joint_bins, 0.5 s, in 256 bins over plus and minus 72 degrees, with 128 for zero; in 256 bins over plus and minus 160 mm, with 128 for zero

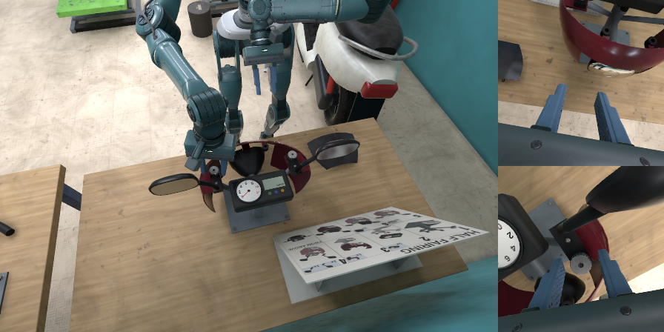R joints 73 25 -62 48 -122 89 37, 641 -284 225, 11 -8 -99, -32 -94 4, 42. L joints 79 2 -95 106 -141 96 101, 428 -82 258, 64 -3 -77, -5 -100 0, 36. Torso joints 482. Base. Camera 947 -269 786, -46 12 -88, 24 97 1

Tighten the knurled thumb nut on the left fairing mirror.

130 131 120 131 134 125 63 98 128 128 128 128 128 128 128 84 128 128 128 128
